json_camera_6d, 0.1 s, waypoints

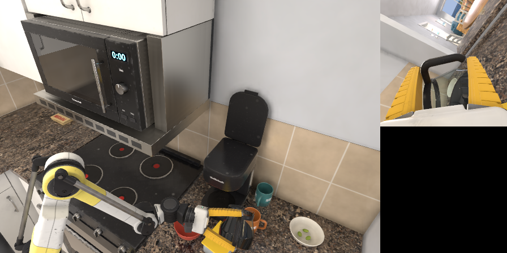R 171 365 866, 94 19 -27, -21 98 -4, 98. Camera 1015, 0 -83 -56
{"arm": {"position": [0.171, 0.365, 0.866], "rotation": [-0.252, -0.097, -0.963, -0.213, 0.976, -0.042], "gripper": 0.098}}

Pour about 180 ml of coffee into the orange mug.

{"arm": {"position": [0.194, 0.367, 0.867], "rotation": [-0.216, -0.124, -0.969, -0.196, 0.977, -0.081], "gripper": 0.089}}
